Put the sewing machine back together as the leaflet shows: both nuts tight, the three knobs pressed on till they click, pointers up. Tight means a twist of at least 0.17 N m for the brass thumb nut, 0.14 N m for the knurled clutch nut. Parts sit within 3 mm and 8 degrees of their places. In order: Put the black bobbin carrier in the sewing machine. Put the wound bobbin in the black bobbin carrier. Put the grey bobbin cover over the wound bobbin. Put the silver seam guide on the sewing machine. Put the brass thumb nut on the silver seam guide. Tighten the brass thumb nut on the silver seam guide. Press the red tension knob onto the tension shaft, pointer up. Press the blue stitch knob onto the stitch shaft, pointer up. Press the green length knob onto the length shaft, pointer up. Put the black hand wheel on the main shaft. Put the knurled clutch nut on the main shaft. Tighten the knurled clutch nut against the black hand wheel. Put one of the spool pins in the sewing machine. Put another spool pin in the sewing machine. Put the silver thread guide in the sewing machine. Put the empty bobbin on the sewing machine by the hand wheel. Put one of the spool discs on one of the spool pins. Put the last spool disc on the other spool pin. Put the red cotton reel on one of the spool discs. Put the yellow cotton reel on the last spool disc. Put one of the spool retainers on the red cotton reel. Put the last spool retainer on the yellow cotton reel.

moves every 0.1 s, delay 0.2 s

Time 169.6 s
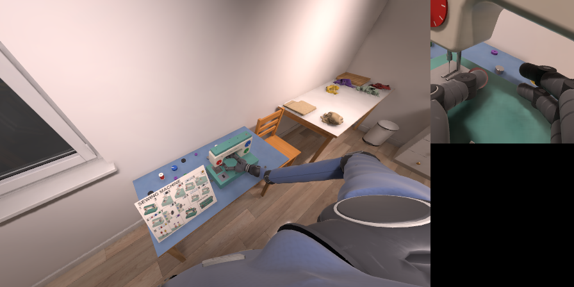C546 R522724426421524556552477583043t500467676i515532678m485532678e646619335 E480545

R505494496
R502489494500500498500
R498488491497500495500t500501501
R495491488493500491500
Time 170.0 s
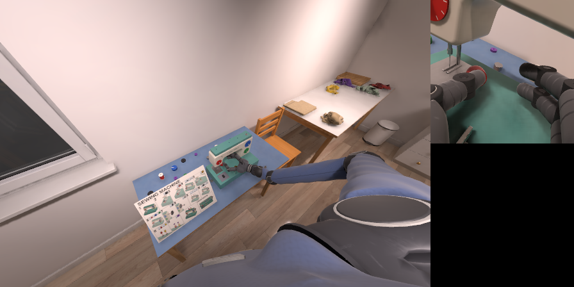C546 R524722424421525556551476582045t500465676i515532678m485532678e648616333 E480545

R494496487492500489500t500501500e507477507
R494501487492500489500
R494503488493500490500
R496503490494500492500
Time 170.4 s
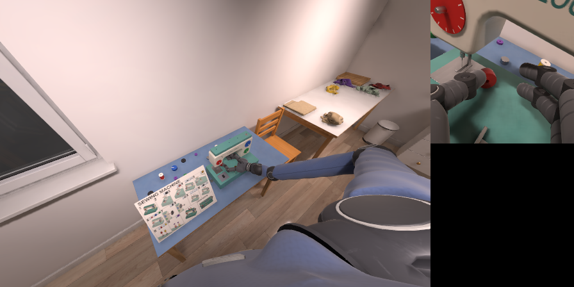C546 R522722419426541553549478584043t500466677i515532678m485532678e652608335 E480545

R497501493496500495500
hold
hold
hold
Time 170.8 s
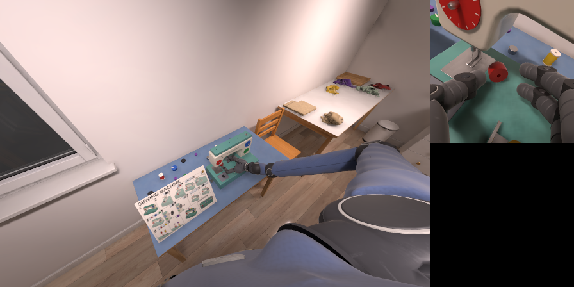C546 R521723417430550551548479585043t500466677i515532678m485532678e652606336 E480545

R498499500501495500500
R497500500501490501500
R497501501501487502500
R496502502501487502500
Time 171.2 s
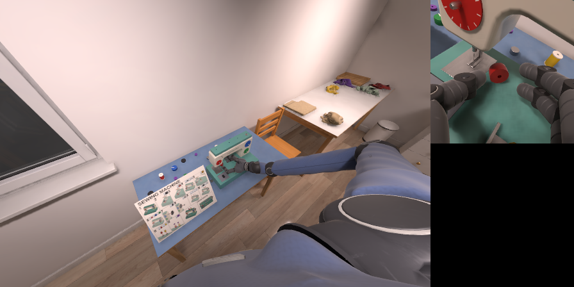C546 R521724417426549546541479589043t500466677i515532678m485532678e652605337 E480545

R492502503500491501500
R489503503500495500500
R488503503
R489502503
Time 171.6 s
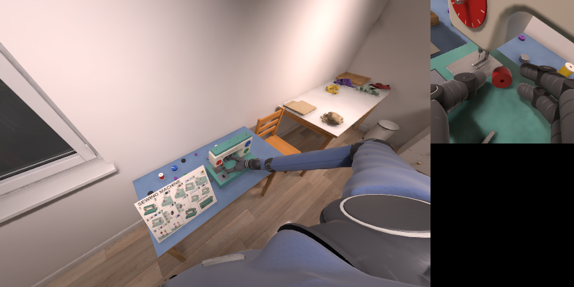C546 R517725418420547536529479593043t500466677i515532678m485532678e648606340 E480545

R493500502
R498499500
hold
hold
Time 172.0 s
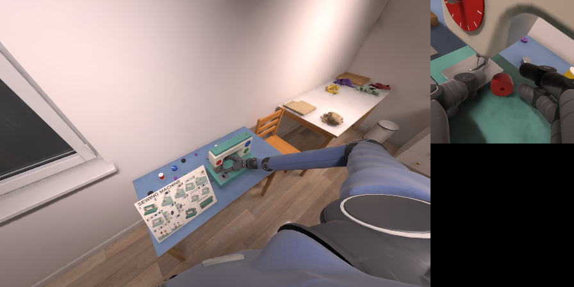C546 R515726419419547536529479593043t500466677i515532678m485532678e646608341 E480545

R501497498
R502496498
R502497498
hold
hold
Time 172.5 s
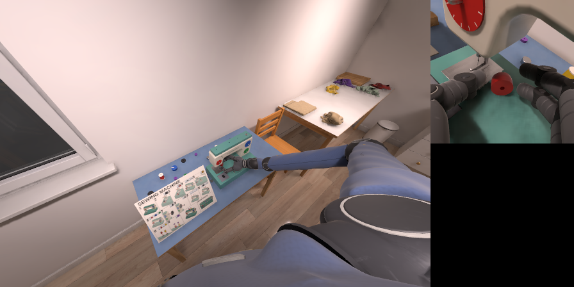C546 R515726419420547536529479593043t500466677i515532678m485532678e647607341 E480545

hold
Rt500502501m500498501
hold
Rt500503501m500498501
Rt500504500m500498501
Rt500504500m500498501
Rt500504500m500497501
Rt500504500m500496500
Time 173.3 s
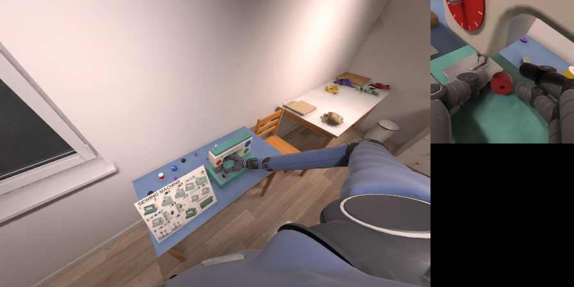C546 R516726419419547536529479593038t500471677i515532678m485530679e647608341 E480545

Rt500505500m500496500
Rt500505499m500495499
Rt500505499m500495499
Rt500505499m500495499
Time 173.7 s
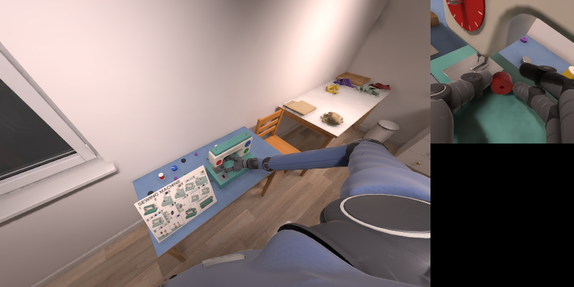C546 R516726419419547536529479593031t500476677i515532678m485526679e647608341 E480545

Rt500505499m500495499
Rt500506499
R500497499
R500496499t500507498e499497503
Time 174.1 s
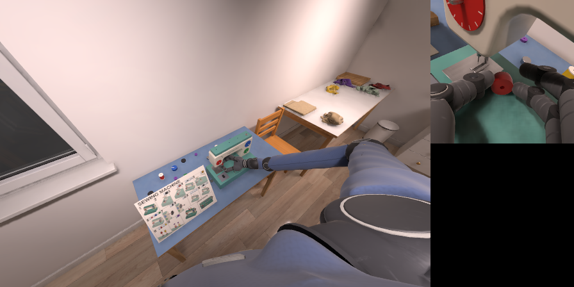C546 R516726419419547536529479593028t500478677i515532678m485526679e647608341 E480545

R501495498
R502494498
R504494496
R505494496
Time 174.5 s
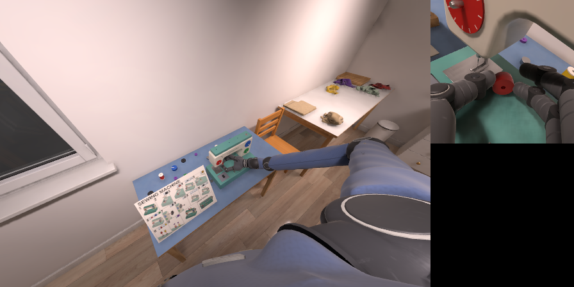C546 R516725419420547536529479593027t500480677i515532678m485527680e648606341 E480545

R503496497
hold
hold
hold
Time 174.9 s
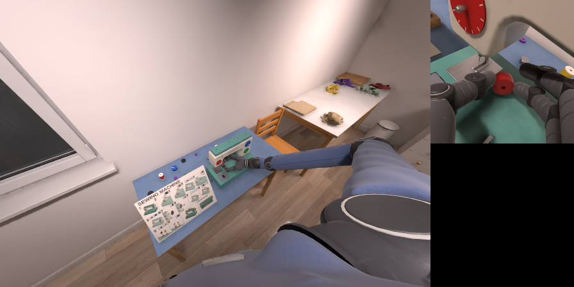C546 R518723418419547536529479593027t500480677i515532678m485527680e649605340 E480545

R508495495
R518491491
R528487488
R533484487
R539481486
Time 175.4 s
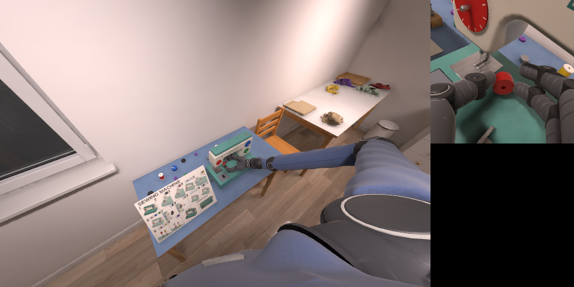C546 R523721416420548536529479593027t500480677i515532678m485527680e654601336 E480545

R542479486
R544477487
R544475489e522471480
R543473493e520469481
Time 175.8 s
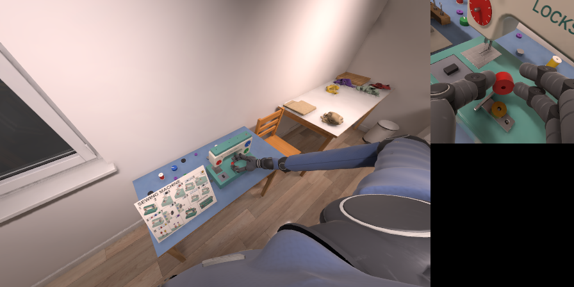C546 R540714410420548536529479593027t500480677i515532678m485527680e665589327 E480545

R542471496500501500500
R541469500
R539467504501501500500
R535465510501502500500
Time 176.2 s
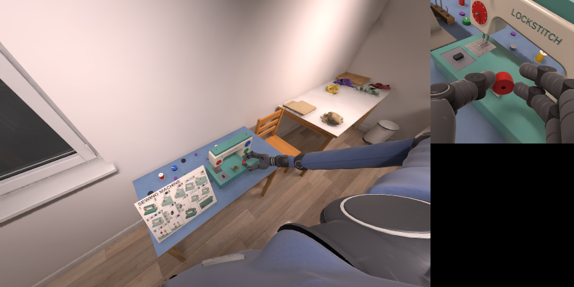C546 R559702408420548537530479593027t500480677i515532678m485527680e674575318 E480545

R531464516501503500500
R528463522501504500500
R525465526501505500500
R522470529501507500500
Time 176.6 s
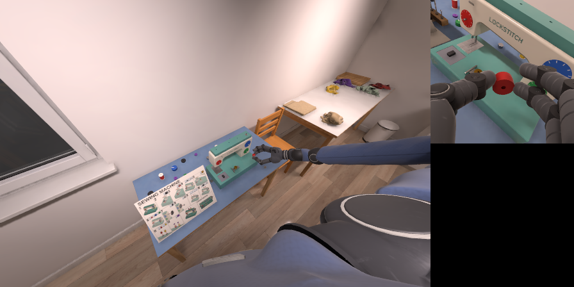C546 R574688414422547541534477591027t500480677i515532678m485527680e679565310 E480545

R520476530502509499500
R518487530502511499500
R516498530502512500500
R513510534502512501500
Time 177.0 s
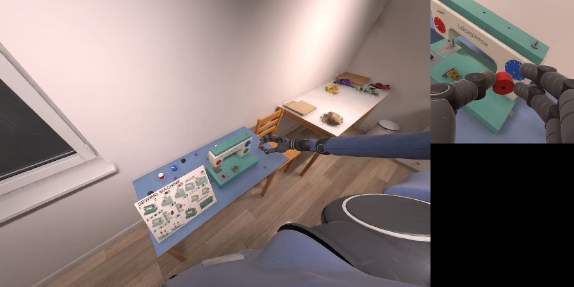C546 R584676427427547550544475587027t500480677i515532678m485527680e680561308 E480545

R512518538501511501500
R510526539500508501500
R509531537500506501500
R508536533500505500500e479531530
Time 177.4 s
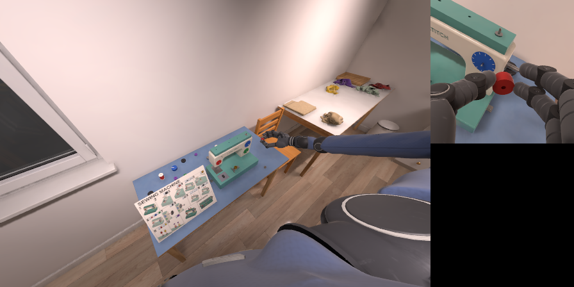C546 R590682443435546561557475579027t500480677i515532678m485527680e676570315 E480545

R507539528500503500500
R506541525500502501500
R506545520499502501500
R506547517
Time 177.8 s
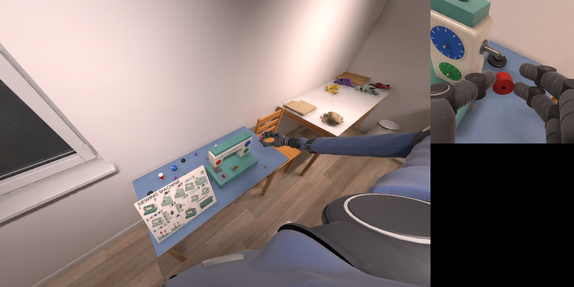C546 R594698457437545564561477576027t500480677i515532678m485527680e667582326 E480545

R505548514
R504549511500501500500e468545518
R503548509e466545517
R502543506
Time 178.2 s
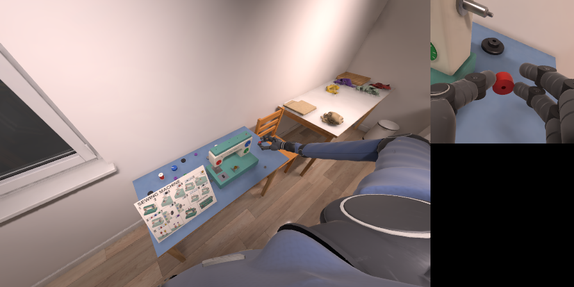C546 R597718465437545564561478576027t500480677i515532678m485527680e656599334 E480545

R500538502
R500529500e478536499
R499520499500501499500
R500510498
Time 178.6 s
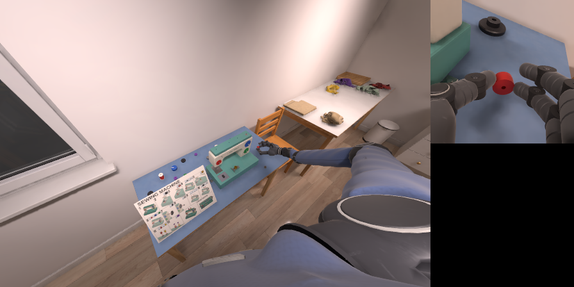C546 R598736468437545563562479576027t500480677i515532678m485527680e646614336 E480545

hold
hold
R499498498500501500500
hold
